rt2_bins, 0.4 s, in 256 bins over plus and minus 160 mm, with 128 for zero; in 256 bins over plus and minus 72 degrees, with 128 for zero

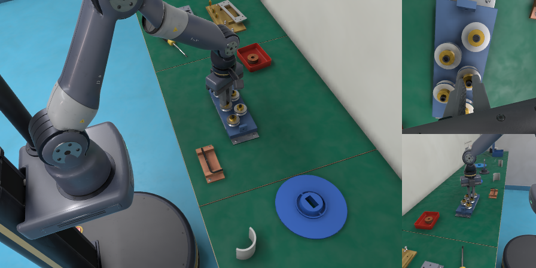R 513 122 64, -1 0 -100, -91 -42 0, 13. Base. Camera 290 -576 844, 11 60 -79, 95 -30 -10

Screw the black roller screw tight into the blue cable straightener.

0 128 128 128 129 128 161 237 128 128 128
